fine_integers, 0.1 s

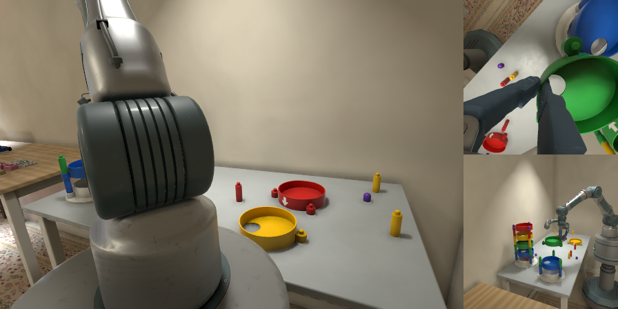R 408 501 230, 0 -1 -100, 85 53 -1, 4. Base. Camera -179 -224 397, 86 43 -28, 43 -90 -6
40806,50122,22990,15180,27481,-198,357,0,0,0

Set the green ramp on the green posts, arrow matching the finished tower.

39666,56601,23142,14515,27884,14,0,-6,-21,-1
